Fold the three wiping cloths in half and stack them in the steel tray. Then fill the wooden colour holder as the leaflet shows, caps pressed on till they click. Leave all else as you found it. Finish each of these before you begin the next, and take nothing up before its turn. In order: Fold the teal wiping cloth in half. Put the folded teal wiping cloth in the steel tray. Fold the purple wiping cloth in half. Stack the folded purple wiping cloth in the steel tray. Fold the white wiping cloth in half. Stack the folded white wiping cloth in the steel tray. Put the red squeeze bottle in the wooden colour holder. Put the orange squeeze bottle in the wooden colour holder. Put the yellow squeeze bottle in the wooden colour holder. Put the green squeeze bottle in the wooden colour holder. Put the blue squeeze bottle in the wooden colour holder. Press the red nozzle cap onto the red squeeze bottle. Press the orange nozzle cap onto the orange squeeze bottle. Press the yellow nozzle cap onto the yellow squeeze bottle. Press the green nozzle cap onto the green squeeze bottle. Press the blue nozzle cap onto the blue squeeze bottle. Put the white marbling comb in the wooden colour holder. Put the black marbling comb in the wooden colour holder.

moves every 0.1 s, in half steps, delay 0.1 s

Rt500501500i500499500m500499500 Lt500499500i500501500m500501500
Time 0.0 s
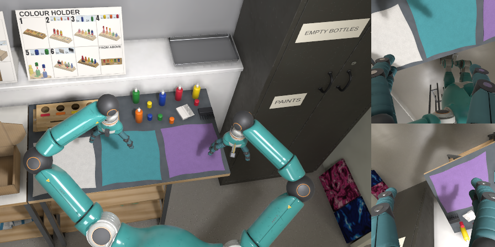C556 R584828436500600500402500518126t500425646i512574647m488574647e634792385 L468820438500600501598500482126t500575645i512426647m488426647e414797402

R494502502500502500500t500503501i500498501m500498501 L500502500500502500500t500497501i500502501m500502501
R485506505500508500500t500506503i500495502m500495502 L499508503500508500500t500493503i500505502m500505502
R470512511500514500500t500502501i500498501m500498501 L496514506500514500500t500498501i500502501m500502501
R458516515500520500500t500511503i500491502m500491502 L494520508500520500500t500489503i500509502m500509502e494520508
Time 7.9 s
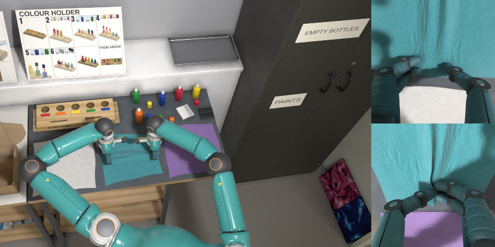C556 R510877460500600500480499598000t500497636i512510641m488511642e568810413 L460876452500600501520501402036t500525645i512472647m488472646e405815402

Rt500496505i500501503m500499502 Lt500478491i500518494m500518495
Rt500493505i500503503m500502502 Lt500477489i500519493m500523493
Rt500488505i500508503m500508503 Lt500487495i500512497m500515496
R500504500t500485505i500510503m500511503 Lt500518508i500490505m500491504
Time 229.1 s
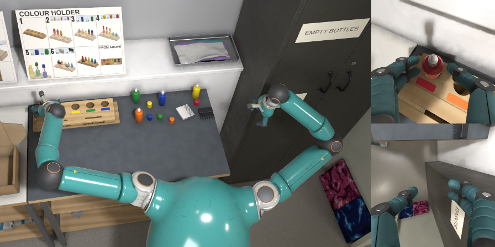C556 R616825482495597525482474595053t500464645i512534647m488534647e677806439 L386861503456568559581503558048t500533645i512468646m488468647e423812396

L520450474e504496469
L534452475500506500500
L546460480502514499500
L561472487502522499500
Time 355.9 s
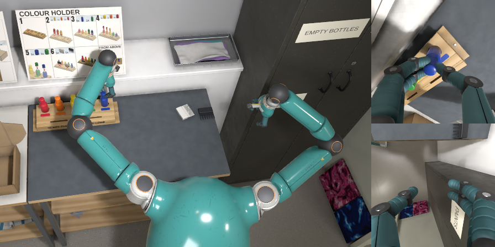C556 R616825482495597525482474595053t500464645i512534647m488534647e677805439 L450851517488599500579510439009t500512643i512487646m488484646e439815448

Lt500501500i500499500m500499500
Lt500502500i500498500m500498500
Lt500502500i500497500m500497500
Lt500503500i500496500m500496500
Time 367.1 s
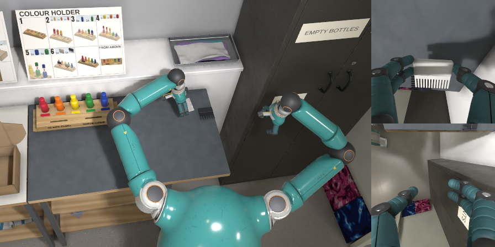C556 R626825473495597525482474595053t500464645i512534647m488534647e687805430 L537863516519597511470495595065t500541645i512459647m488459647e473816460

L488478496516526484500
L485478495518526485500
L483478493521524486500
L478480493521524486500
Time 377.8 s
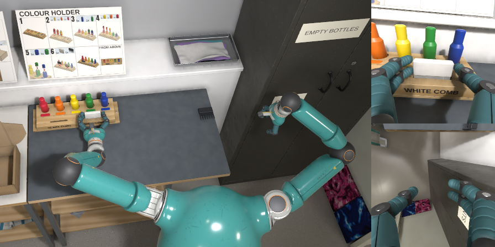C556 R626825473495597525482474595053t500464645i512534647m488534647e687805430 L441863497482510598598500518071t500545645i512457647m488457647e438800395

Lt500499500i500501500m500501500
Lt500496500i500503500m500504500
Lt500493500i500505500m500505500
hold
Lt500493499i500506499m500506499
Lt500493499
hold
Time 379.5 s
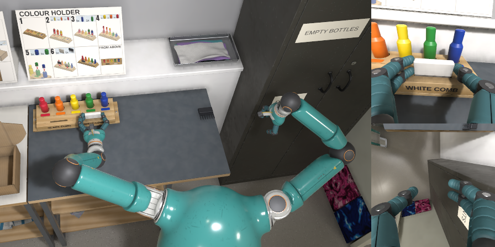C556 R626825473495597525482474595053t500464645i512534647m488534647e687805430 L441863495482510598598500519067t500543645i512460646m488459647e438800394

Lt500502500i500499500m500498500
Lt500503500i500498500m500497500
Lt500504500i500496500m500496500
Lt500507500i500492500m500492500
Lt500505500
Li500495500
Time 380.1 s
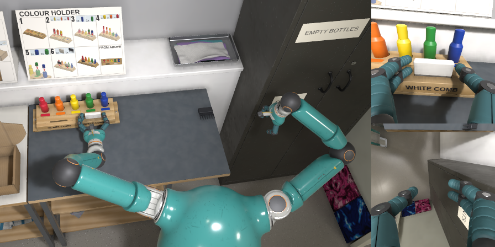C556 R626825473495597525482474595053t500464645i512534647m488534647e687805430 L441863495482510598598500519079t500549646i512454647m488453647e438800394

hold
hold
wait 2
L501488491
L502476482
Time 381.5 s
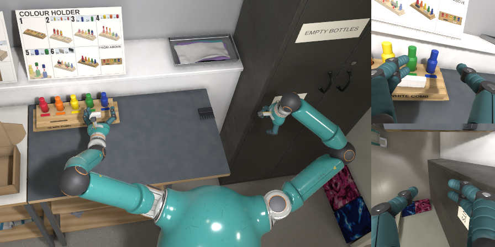C556 R626825473495597525482474595053t500464645i512534647m488534647e687805430 L453846492498516599598483505083t500551645i512451647m488450647e447787381

L566478513489526481500e488520479
L570480513487526481500e483526481
L575482514486526484500
L577486515482528485500
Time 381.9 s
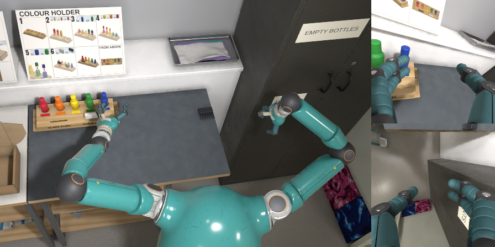C556 R626825473495597525482474595053t500464645i512534647m488534647e687805430 L468842495518524595594468490083t500551645i512451647m488450647e445791376

L580490517481528488500
L578494517481528490500
L582498516481528488500
L582498518479526488500
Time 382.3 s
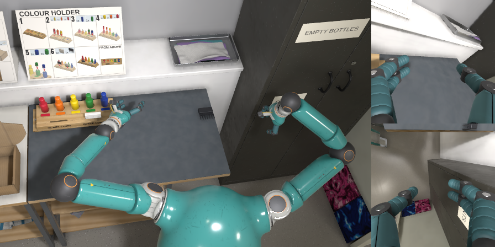C556 R626825473495597525482474595053t500464645i512534647m488534647e687805430 L485840498540534585587457476083t500551645i512451647m488450647e439799380

L581500518478526491500
L581504520478524491500
L581504520475522490500
L581506520473522490500
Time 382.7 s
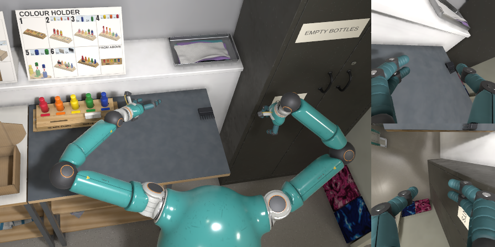C556 R626825473495597525482474595053t500464645i512534647m488534647e687805430 L503841502557544570579446470083t500551645i512451647m488450647e434807395

L579508521475520496500
L579510521475518502500
L580510523473516507500
L579512521473516514500
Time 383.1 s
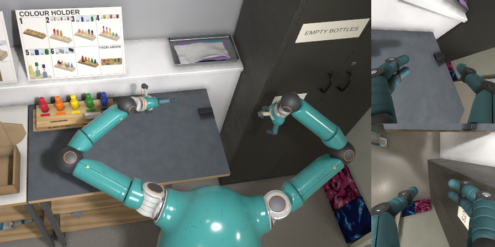C556 R626825473495597525482474595053t500464645i512534647m488534647e687805430 L520843507566554551573438471083t500551645i512451647m488450647e434822417

L577514520474514517500e562528612
L575516520475510519500
L571518520476506521500
L566522519474504524500
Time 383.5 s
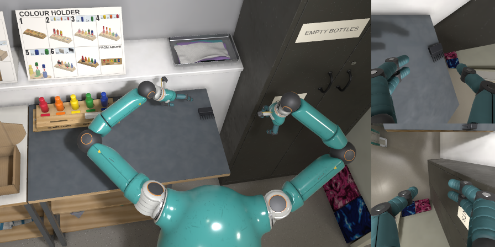C556 R626825473495597525482474595053t500464645i512534647m488534647e687804430 L537846511562571533578442477083t500551645i512451647m488450647e447830442

L562520519474500524500
L559524517476498523500
L555526517479494524500
L550526516479492524500
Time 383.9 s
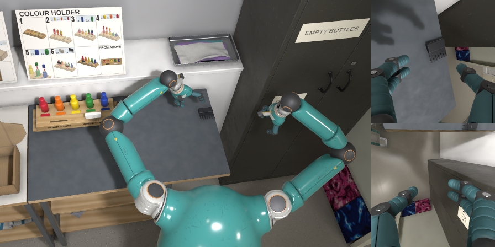C556 R626825473495597525482474595053t500464645i512534647m488534647e687805430 L550852516549585518587453487083t500551645i512451647m488450647e467829459

L543524515479490524500
L539524514483488525500
L534526512487486528500
L529526511488484527500
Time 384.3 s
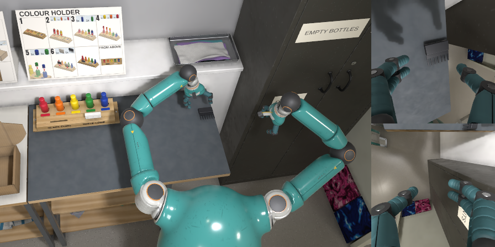C556 R626825473495597525482474595053t500464645i512534647m488534647e687805430 L558858519531595507595469501083t500551645i512451647m488450647e486825467

L529524511490482527500
L527524510490482527500
L524522508490484525500
L522520509493486522500
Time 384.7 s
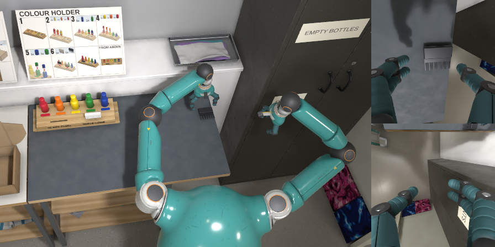C556 R626825473495597525482474595053t500464645i512534647m488534647e687804430 L564864521511599500598489516083t500551645i512451647m488450647e504822470

L517514507495490517500
L510508503496494512500
L505504502
hold
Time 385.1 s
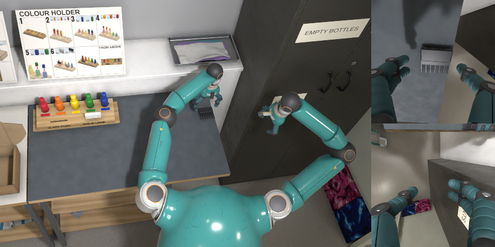C556 R626825473495597525482474595053t500464645i512534647m488534647e687805430 L567866522499600496597501523083t500551645i512451647m488450647e519822469

hold
hold
L500504500
L501508502
L501512504
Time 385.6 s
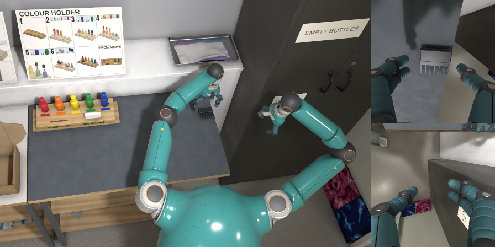C556 R626825473495597525482474595053t500464645i512534647m488534647e687805430 L567867522499600496597501523083t500551645i512451647m488450647e520822469

L502514506m500501500
L503518508500502500500
L503520508
L504522505
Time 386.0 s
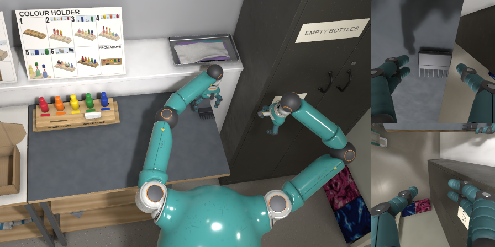C556 R626825473495597525482474595053t500464645i512534647m488534647e687805430 L568870523499600496598501522083t500551646i512451647m488450647e521823469

L503522503
L501520502
L500518500
L498512501
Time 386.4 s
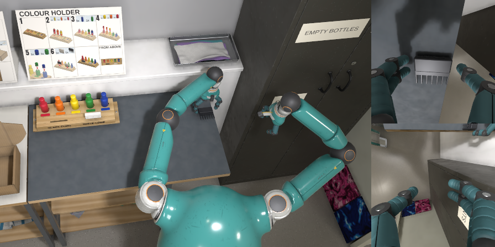C556 R626825473495597525482474595053t500464645i512534647m488534647e687805430 L568875524499600496598501522083t500551646i512451647m488451647e522826470

L498508501
L500504500
hold
hold
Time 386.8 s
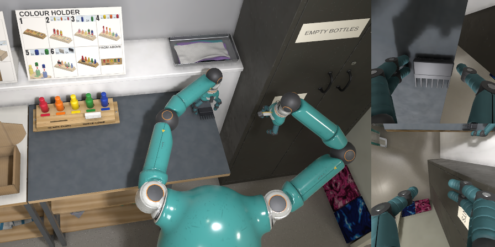C556 R626825473495597525482474595053t500464645i512534647m488534647e687805430 L568876524499600496598502522083t500551646i512450647m488451647e521827470

Lt500492500i500508500m500508500
Lt500488500i500512500m500512500
Li500512500m500511500
Lt500494500i500505500m500505500
Lt500507500i500505500m500499500
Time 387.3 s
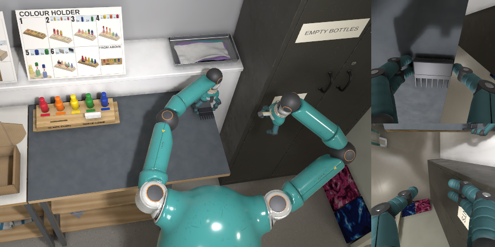C556 R626825473495597525482474595053t500464645i512534647m488534647e687805430 L568876524499600496598502522068t500542646i512456647m488458647e521827470

Li500505500
hold
Li500505500
Li500505500
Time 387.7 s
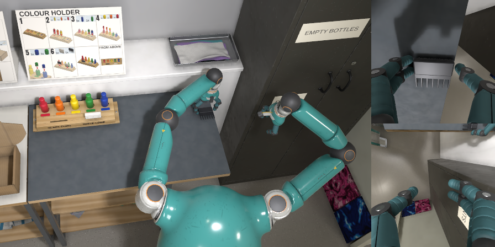C556 R626825473495597525482474595053t500464645i512534647m488534647e687805430 L568876524499600496598502522074t500549646i512457647m488458647e521827470

Li500505500
Li500501500
Lt500494500i500504500m500504500
Lt500488499i500508499m500508499
Lt500484499i500512499m500511499
Lt500487499i500511499m500510499
Lt500486498i500513499m500513498
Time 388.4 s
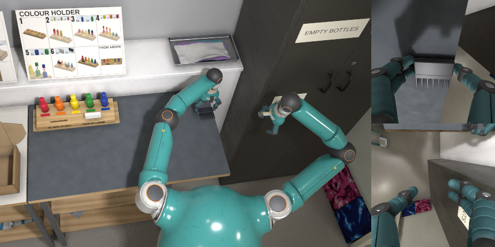C556 R626825473495597525482474595053t500464645i512534647m488534647e687805430 L568877524499600496598502522066t500543645i512460646m488460647e521827470

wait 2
L499488498
L497474497501502497500
L492460496502502495500
L487454494503504490500
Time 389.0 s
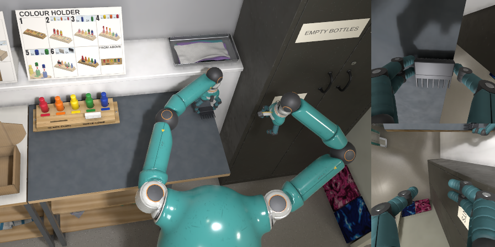C556 R626825473495597525482474595053t500464645i512534647m488534647e687805430 L568874524500600497598501521065t500543645i512461646m488461646e520825470

L482456491506510481500
L477462489508514476500
L475466488510514473500
L477462489509514471500
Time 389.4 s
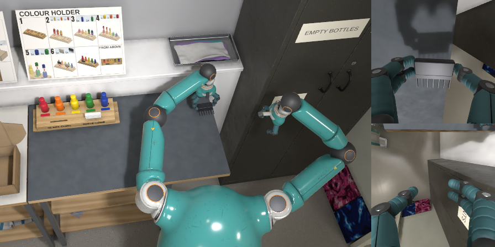C556 R626825473495597525482474595053t500464645i512534647m488534647e687805430 L564864522512599501598488514065t500543645i512461646m488461646e507823470

L473462488511514471500
L468464486513514472500
L456466484517512475500
L447466481519510476500
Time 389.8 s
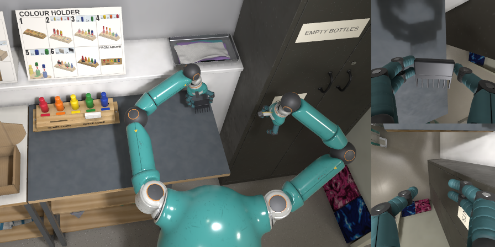C556 R626825473495597525482474595053t500464645i512534647m488534647e687805430 L559856519533594509594467502065t500543645i512461646m488461646e487824467

L438466479522506478500
L429468478525504481500e395504443
L424472476526500483500e396498433
L421476475524498483500
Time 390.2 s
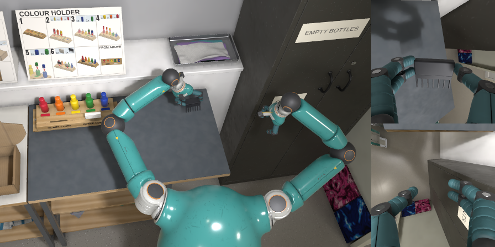C556 R626825473495597525482474595053t500464645i512534647m488534647e687805430 L545848515548585523588453489065t500543645i512461646m488461646e465826457

L417478476521494482500
L414484477522490484500
L414488477522488484500
L411488476521488486500
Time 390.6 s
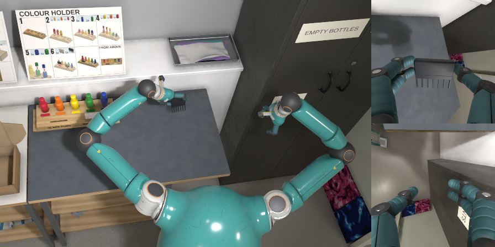C556 R626825473495597525482474595053t500464645i512534647m488534647e687805430 L528843509556573540582446484065t500543645i512461646m488461646e445826438

L409490477520486491500
L410490479521484495500
L412492480521484499500
L412492480520482503500
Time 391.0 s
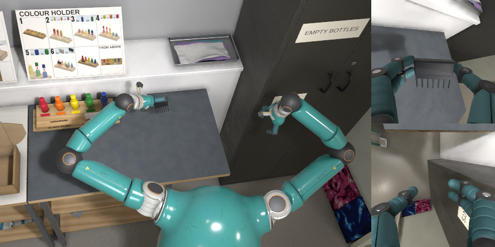C556 R626825473495597525482474595053t500464645i512534647m488534647e687805430 L509841504555561557580443482065t500543645i512461646m488461646e434817411

L412494480520480508500e505450401
L417496480518482509500e508466414
L447496489512488504500e507482449
L482500496
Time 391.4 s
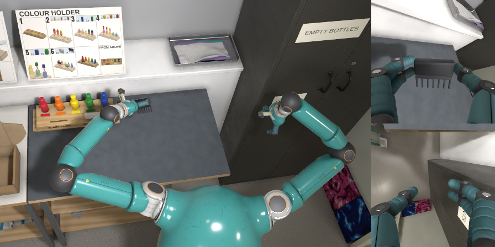C556 R626825473495597525482474595053t500464645i512534647m488534647e687805430 L490839500544553572585450485065t500543645i512461646m488461646e435806390

hold
hold
L461496503506492504500
L422492506515482507500
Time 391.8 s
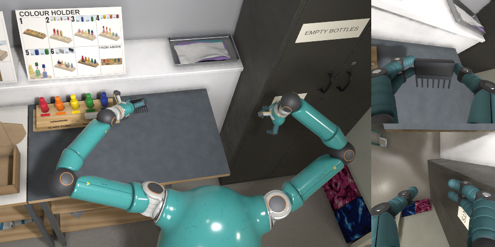C556 R626825473495597525482474595053t500464645i512534647m488534647e687805430 L488839499542552574586450486065t500543645i512461646m488461646e435805387

L407490507518478509500
L406492505516478509500
L408494503515480507500
L409496500515480507500
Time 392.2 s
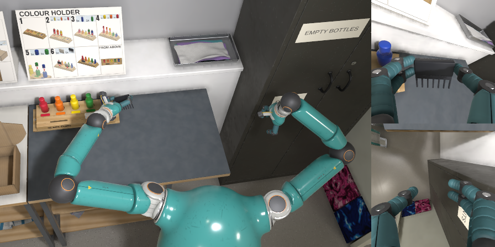C556 R626825473495597525482474595053t500464645i512534647m488534647e687805430 L469837501528545585590457493065t500543645i512461646m488461646e437802379

L410498498516478509500
L409502494516478509500
L411504489517480507500
L412506484518480509500
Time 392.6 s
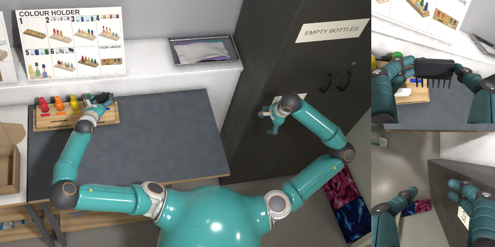C556 R626825473495597525482474595053t500464645i512534647m488534647e687805430 L449836500512535593593463502065t500543645i512461646m488461646e439801374

L412510480515480512500
L412516478513482514500
L416522477513484519500
L417528476512484521500e506484511
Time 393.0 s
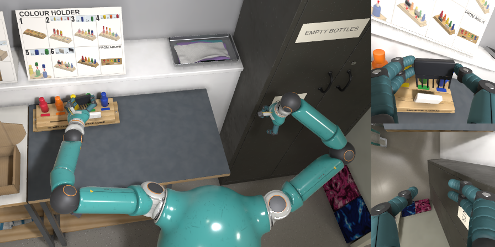C556 R626825473495597525482474595053t500464645i512534647m488534647e687805430 L429838496496524597595470511065t500543645i512461646m488461646e440801370

L422536477509486526500
L431544480506490530500
L442548480504494528500
L454548484502496525500
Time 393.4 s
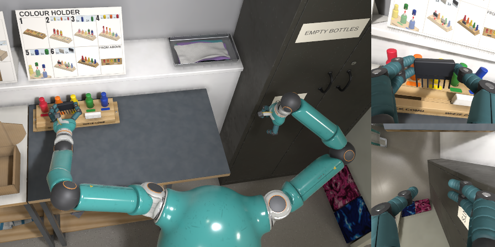C556 R626825473495597525482474595053t500464645i512534647m488534647e687805430 L412845491484515598597487518065t500543645i512461646m488461646e440799373

L468536492502496518500
L477524500500498513500
L488512502500498506500
hold
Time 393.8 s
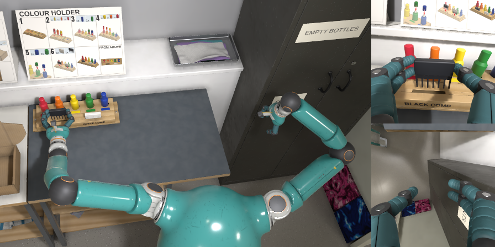C556 R626825473495597525482474595053t500464645i512534647m488534647e687805430 L404853489480511597598501520065t500543645i512461646m488461646e438802378

hold
hold
L499502498
L497506497502502499500
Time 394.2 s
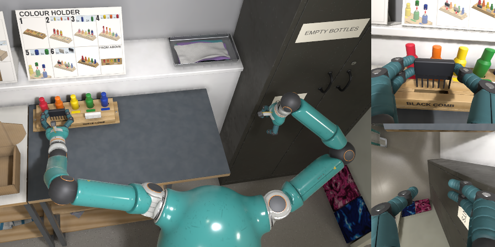C556 R626825473495597525482474595053t500464645i512534647m488534647e687805430 L404854489479510597598502521065t500543645i512461646m488461646e437802379

L496508495504502499500
L496508495
hold
hold
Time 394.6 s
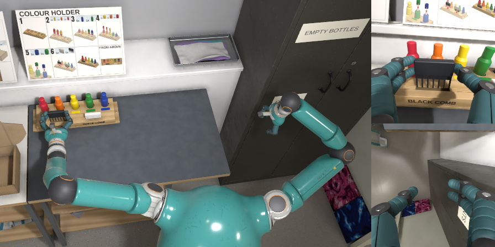C556 R626825473495597525482474595053t500464645i512534647m488534647e687805430 L403855488480509598598501520065t500543645i512461646m488461646e437803379

hold
L500504500
L500508500
L500510500
L500510500
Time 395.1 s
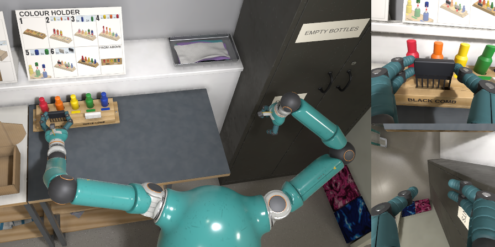C556 R626825473495597525482474595053t500464645i512534647m488534647e687805430 L403856488480509598598501520065t500543645i512461646m488461646e437803380

L499510498
L499508498
L500504500
hold
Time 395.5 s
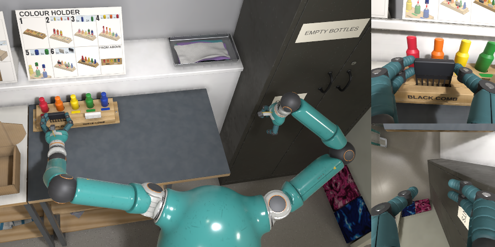C556 R626825473495597525482474595053t500464645i512534647m488534647e687805430 L403858488480509598598501520065t500543645i512461646m488461646e436804381

hold
L500504500
L500508500503500501500
L500512500
L501514497
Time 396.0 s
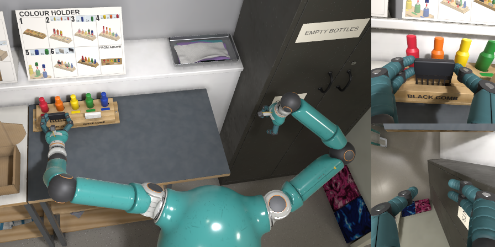C556 R626825473495597525482474595053t500464645i512534647m488534647e687805430 L403859488480508598598501520065t500543645i512461646m488461646e436804382

L501516497500498500500
L502516499
L500514500
L499510498503500501500
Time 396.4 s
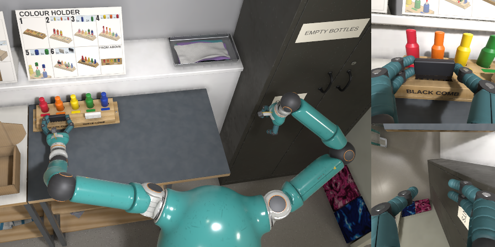C556 R626825473495597525482474595053t500464645i512534647m488534647e687805430 L403862488479507598598501521065t500543645i512461646m488461646e435805383

hold
L500500500500500500500
hold
hold
